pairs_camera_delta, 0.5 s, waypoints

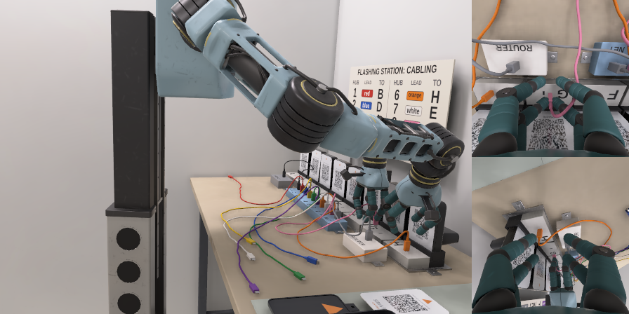R 379 147 888, 0 76 64, -100 -4 6, 39, tips 19 -28 131, 19 27 131, -19 28 131, -19 -27 131. L 355 155 1056, -3 98 18, -20 -18 96, 14, tips 19 16 131, 19 -14 131, -19 -8 130, -19 9 131. Base. Camera 407, 3 -98 -18

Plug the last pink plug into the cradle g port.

R: rotation rx=-0.4 ry=-0.3 rz=+0.2 grip=+1 thumb thumb_x=+0 thumb_y=-1 thumb_z=+0 index index_x=+0 index_y=+1 index_z=+0 middle middle_x=+0 middle_y=+0 middle_z=+0 ring ring_x=+0 ring_y=-1 ring_z=+0 | L: position x=+4 y=+2 z=-4 grip=+3 thumb thumb_x=+0 thumb_y=+1 thumb_z=+0 index index_x=+0 index_y=-1 index_z=+0 middle middle_x=+0 middle_y=+37 middle_z=-28 ring ring_x=+0 ring_y=-38 ring_z=-29 | base forward=+1 left=+0 turn_left=+0.1
